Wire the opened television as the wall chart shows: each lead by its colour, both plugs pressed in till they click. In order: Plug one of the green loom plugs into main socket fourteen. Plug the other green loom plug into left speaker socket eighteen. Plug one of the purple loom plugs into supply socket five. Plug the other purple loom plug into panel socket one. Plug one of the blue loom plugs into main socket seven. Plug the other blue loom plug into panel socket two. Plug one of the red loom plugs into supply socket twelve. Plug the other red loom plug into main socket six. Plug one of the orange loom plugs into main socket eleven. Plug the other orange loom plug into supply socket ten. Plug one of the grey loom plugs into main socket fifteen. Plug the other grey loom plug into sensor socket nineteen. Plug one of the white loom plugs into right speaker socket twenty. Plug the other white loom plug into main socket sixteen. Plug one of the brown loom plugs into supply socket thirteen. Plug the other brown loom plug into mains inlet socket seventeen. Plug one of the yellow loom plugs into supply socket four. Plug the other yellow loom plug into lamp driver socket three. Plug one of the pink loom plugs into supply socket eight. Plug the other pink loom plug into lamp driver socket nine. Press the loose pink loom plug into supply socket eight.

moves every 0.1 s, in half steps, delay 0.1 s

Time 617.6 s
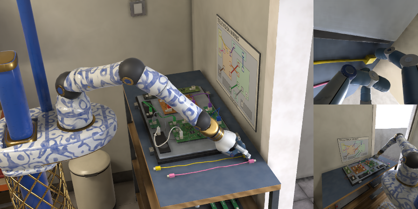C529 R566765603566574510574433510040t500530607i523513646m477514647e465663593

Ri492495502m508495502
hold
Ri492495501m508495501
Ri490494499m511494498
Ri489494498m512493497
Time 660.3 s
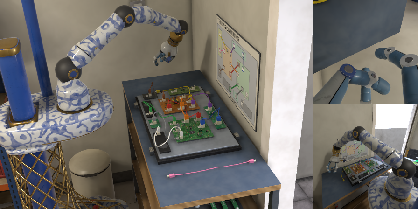C529 R488737770454585525423448537038t500528603i523513647m477513646e454653712

R488526451498440509500
R490538458499450510500
R491550462500460508500e513548515
R493552469500474506500
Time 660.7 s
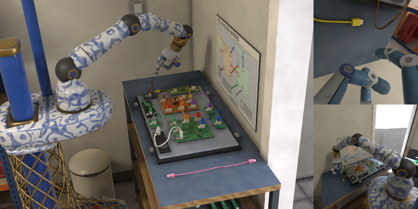C529 R485745760443582505418443505038t500528603i523513647m477513646e458663714

R493550478500482506500
R495538485500488503500
R500522492499494501500
R498508496
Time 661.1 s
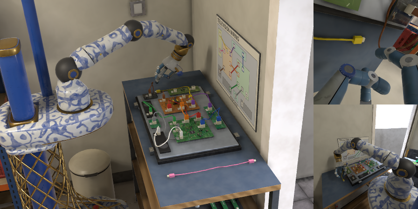C529 R484753756441581499419441498038t500528603i523513647m477513646e460669715

hold
hold
R500504500501496499500
R501512501501492499500
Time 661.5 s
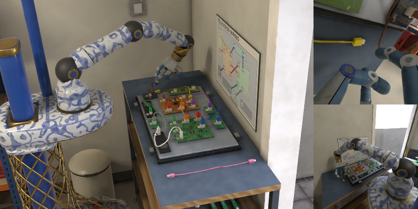C529 R484753756441581499419441497038t500528603i523513647m477513646e460669715

R503520500500484500500
R503528500500478500500
R501532501500478497500
R501532499500480497500
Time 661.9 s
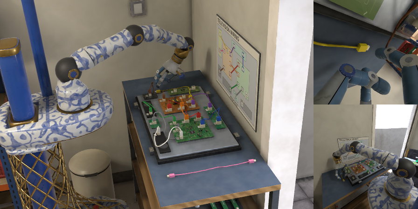C529 R485759756442581492420441486038t500528603i523513647m477513646e460675717

R501528499501486499500
R500524500500494500500
R500516500
R500510500
